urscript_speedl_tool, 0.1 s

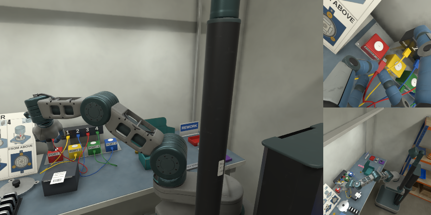R -513 396 809, -26 79 55, 90 -1 43, 5, tips 0 -10 156, 94 0 158, 0 15 158, -37 0 163. Base. Camera 543, 0 27 96, 100 0 0

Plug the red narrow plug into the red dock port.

speedl(in_tool([-0.057, -0.004, 0.114, -0.08, -0.07, 0.00]), a=5)
rq_move(255)
set_thumb([0.000, 0.000, 0.000])
set_index([0.000, 0.000, 0.000])
set_middle([0.000, 0.000, 0.000])
set_ring([0.000, 0.000, 0.000])
set_base([0.000, 0.000, 0.00])
